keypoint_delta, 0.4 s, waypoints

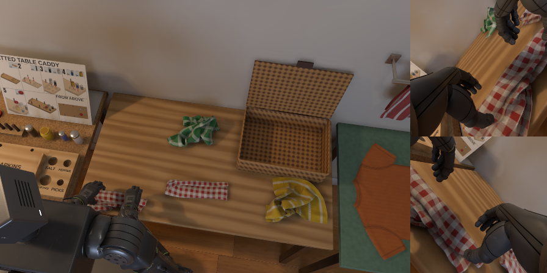R -288 1367 401, 2 99 17, -6 -16 98, 44, tips 12 11 104, 18 68 106, 3 68 105, -10 68 102, -23 69 92. L -432 1367 420, 3 98 17, -41 17 -90, 49, tips 13 -9 104, 17 -70 105, 3 -70 106, -10 -70 102, -23 -72 92. Base. Camera 1420, 1 89 45, 100 -1 0

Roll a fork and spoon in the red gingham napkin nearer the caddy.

R519450493495493454494515465t500500500i500499500m500500500r500500500l500500500 L484450501494492454497514465t500500500i500500500m500500500r500500500l500500500 B500500500
